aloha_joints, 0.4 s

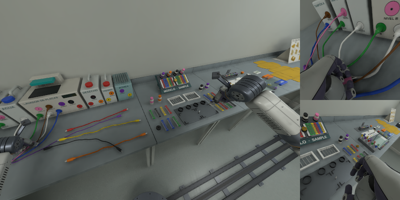R joints 39 62 -26 123 44 -95 84, 530 -343 196, 19 22 -96, 74 -67 -1, 13, tips 17 27 106, 17 67 108, 6 44 74, -10 40 66, -21 39 60. L joints -18 41 36 100 19 -72 68, 385 668 1, 29 -4 -96, -16 -99 -1, 0, tips 17 -38 105, 19 -60 108, 6 -44 67, -10 -41 59, -22 -41 52. Torso joints 714. Base. Head 0 43. Camera 132 -1 581, 73 0 -68, 0 -100 0
[-0.320, 0.710, 0.631, 1.740, 0.328, -1.253, 1.187, 0.00, 0.017, -0.038, 0.105, 0.019, -0.060, 0.108, 0.006, -0.044, 0.067, -0.010, -0.041, 0.059, -0.022, -0.041, 0.052, 0.688, 1.085, -0.458, 2.143, 0.761, -1.666, 1.463, 0.13, 0.017, 0.027, 0.106, 0.017, 0.067, 0.108, 0.006, 0.044, 0.074, -0.010, 0.040, 0.066, -0.021, 0.039, 0.060, 0.714, 0.000, 0.000, 0.000, 0.000, 0.750]

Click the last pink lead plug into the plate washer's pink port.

[-0.317, 0.711, 0.624, 1.732, 0.327, -1.254, 1.186, 0.18, 0.017, -0.026, 0.106, 0.017, -0.069, 0.107, 0.006, -0.044, 0.074, -0.010, -0.041, 0.066, -0.021, -0.039, 0.059, 0.691, 1.082, -0.460, 2.143, 0.760, -1.669, 1.463, 0.13, 0.016, 0.027, 0.107, 0.017, 0.066, 0.108, 0.006, 0.044, 0.074, -0.010, 0.040, 0.066, -0.021, 0.039, 0.060, 0.714, 0.000, 0.000, 0.000, 0.000, 0.750]
